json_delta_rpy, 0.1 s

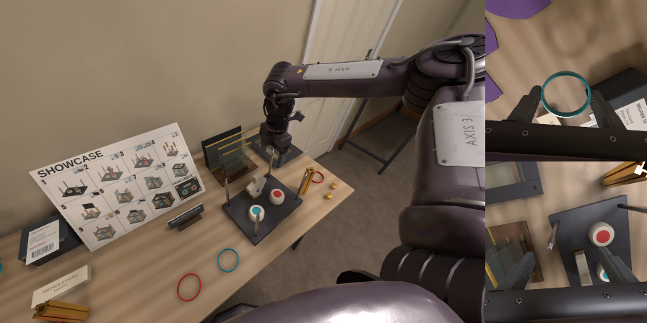R 538 -297 179, 0 0 -100, -99 -17 0, 88. L 476 561 104, 0 0 -100, 94 -34 0, 68. Base. Head -21 46. Camera 132 -26 641, 65 -25 -72, -36 -93 0

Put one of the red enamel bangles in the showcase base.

{"right": {"position": {"x": 0.1, "y": -25.0, "z": 3.0}, "rotation": {"roll": 0.0, "pitch": 0.1, "yaw": -3.5}}, "left": {"position": {"x": -0.1, "y": -16.5, "z": 4.2}, "rotation": {"roll": 0.2, "pitch": 0.0, "yaw": -2.1}, "grip": 0.54}}
